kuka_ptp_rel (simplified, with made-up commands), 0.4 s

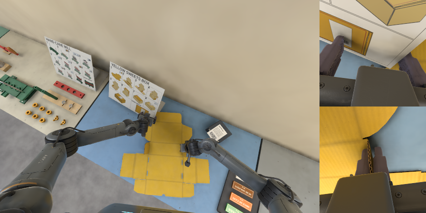R joints 13 37 -61 93 -48 -48 105, 281 -153 24, 3 11 -99, 4 -99 -11, 8. L joints 36 30 -90 82 -5 -50 81, 478 116 52, 55 -3 -84, -20 -98 -9, 94. Torso joints 717. Base. Camera 216 6 945, 36 4 -93, 10 -99 0

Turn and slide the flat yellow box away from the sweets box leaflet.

R: GRIP(0.3)
L: GRIP(93.7)
